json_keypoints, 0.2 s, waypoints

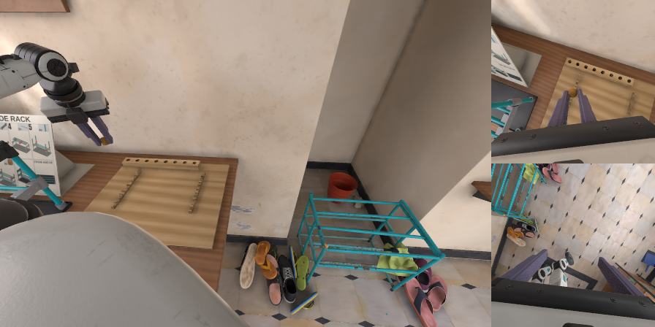R 300 -420 266, 0 0 -100, -57 -82 0, 128. L 242 738 235, 15 31 -94, 90 -44 0, 22. Base. Head 40 40. Camera 135 55 573, 59 49 -64, 64 -77 0
{"right": {"points": [300.0, -420.2, 386.2, 342.5, -359.1, 266.5, 258.0, -480.7, 266.0]}, "left": {"points": [223.4, 701.3, 348.0, 260.5, 729.1, 235.4, 223.2, 747.6, 235.4]}, "base": [0.0, 0.0, 0.000], "head": [0.699, 0.696]}

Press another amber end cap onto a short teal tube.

{"right": {"points": [299.9, -420.2, 386.2, 342.4, -359.1, 266.4, 258.0, -480.7, 265.9]}, "left": {"points": [177.1, 723.9, 370.1, 208.7, 752.6, 257.5, 192.1, 763.7, 257.4]}, "head": [0.696, 0.696]}
